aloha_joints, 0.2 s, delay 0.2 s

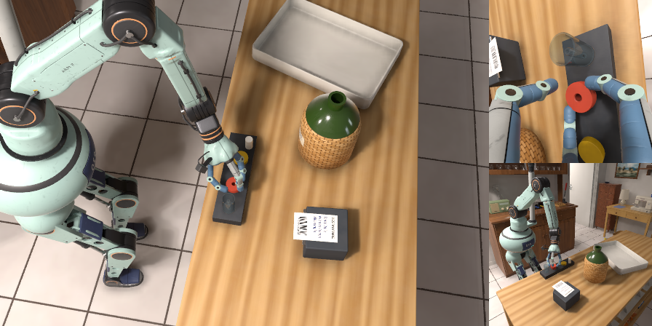R joints -1 39 121 76 -33 161, 466 -126 70, 32 -53 -79, -39 68 -62, 44, tips 0 -27 145, 28 14 146, -27 14 146. Torso joints 280. Base. Camera 429 -792 1381, 5 49 -87, 100 -9 0
[-0.015, 0.676, 2.110, 1.334, -0.583, 2.803, 0.31, 0.000, -0.027, 0.145, 0.028, 0.014, 0.146, -0.027, 0.014, 0.146, 0.280, 0.000, 0.000, 0.000]

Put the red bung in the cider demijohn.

[-0.015, 0.623, 2.125, 1.392, -0.575, 2.734, 0.32, 0.000, -0.031, 0.146, 0.027, 0.016, 0.147, -0.026, 0.016, 0.146, 0.280, 0.000, 0.000, 0.000]
